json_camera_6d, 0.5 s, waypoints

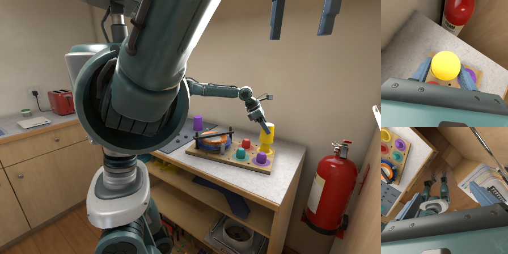R 203 -183 359, 2 93 37, 28 35 -89, 110. L 379 10 925, 56 82 13, -31 35 -88, 59. Base. Camera 1341, -2 -93 -37
{"right": {"position": [0.203, -0.183, 0.359], "rotation": [0.961, -0.119, 0.251, 0.277, 0.352, -0.894], "gripper": 0.110}, "left": {"position": [0.379, 0.010, 0.925], "rotation": [0.769, -0.453, -0.452, -0.313, 0.350, -0.883], "gripper": 0.059}, "base": [0.000, 0.000, 0.000]}

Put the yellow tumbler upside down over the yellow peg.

{"right": {"position": [0.203, -0.183, 0.359], "rotation": [0.961, -0.119, 0.251, 0.277, 0.352, -0.894], "gripper": 0.110}, "left": {"position": [0.380, 0.018, 0.927], "rotation": [0.769, -0.453, -0.451, -0.312, 0.351, -0.883], "gripper": 0.055}, "base": [0.000, 0.000, 0.000]}
